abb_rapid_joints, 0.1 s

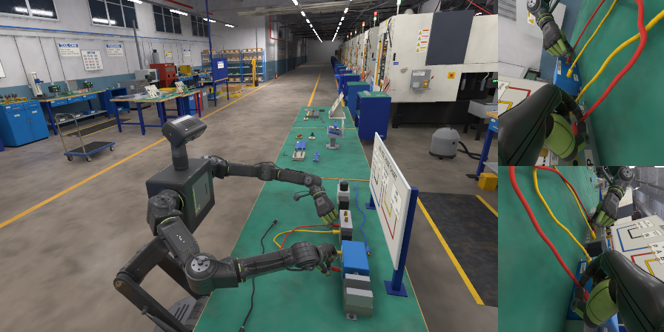R joints 74 42 -70 72 112 -49 -85, 640 -172 38, 53 15 -83, -1 98 17, 0, tips 20 36 106, 19 52 109, 6 45 63, -10 43 56, -22 42 51. L joints 72 33 -68 72 99 -46 -73, 648 94 36, 54 -15 -83, 0 98 -17, 0, tips 18 -37 106, 19 -53 108, 7 -45 63, -10 -43 55, -22 -42 51. Torso joints 340. Base. Camera 593 -1008 743, -25 90 -36, 97 25 -5
T_ROB_R: MoveAbsJ [73.7,42.4,-70.3,71.6,112.3,-49.1,-85.3], vmax, fine, tool0;
T_ROB_R: g_MoveTo 0.0;
T_ROB_R: Set_thumb [20.0,36.4,106.1];
T_ROB_R: Set_index [19.1,52.0,108.7];
T_ROB_R: Set_middle [6.5,44.7,62.6];
T_ROB_R: Set_ring [-10.1,42.9,55.9];
T_ROB_R: Set_little [-21.7,41.6,50.6];
T_ROB_L: MoveAbsJ [72.0,33.5,-67.6,72.5,99.3,-46.2,-73.4], vmax, fine, tool0;
T_ROB_L: g_MoveTo 0.0;
T_ROB_L: Set_thumb [18.0,-37.5,106.1];
T_ROB_L: Set_index [18.9,-53.1,108.4];
T_ROB_L: Set_middle [6.7,-45.0,62.6];
T_ROB_L: Set_ring [-10.3,-43.5,55.3];
T_ROB_L: Set_little [-22.0,-42.0,50.8];
Set_torso [339.6];
Set_base [0.0,0.0,0.0];

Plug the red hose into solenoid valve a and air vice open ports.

T_ROB_R: MoveAbsJ [73.7,42.0,-70.2,70.8,112.3,-49.2,-85.6], vmax, fine, tool0;
T_ROB_R: Set_thumb [21.0,57.2,92.5];
T_ROB_R: Set_index [24.0,31.5,92.0];
T_ROB_R: Set_middle [6.5,44.8,62.6];
T_ROB_R: Set_ring [-10.4,42.5,55.8];
T_ROB_R: Set_little [-21.3,41.6,50.5];
T_ROB_L: MoveAbsJ [72.0,33.1,-67.4,71.5,99.6,-46.4,-74.2], vmax, fine, tool0;
T_ROB_L: Set_thumb [21.0,-59.4,91.4];
T_ROB_L: Set_index [23.9,-32.0,91.6];
T_ROB_L: Set_middle [6.7,-44.9,62.2];
T_ROB_L: Set_ring [-10.6,-42.9,55.8];
T_ROB_L: Set_little [-21.5,-41.9,51.2];
Set_base [0.2,0.0,0.0];
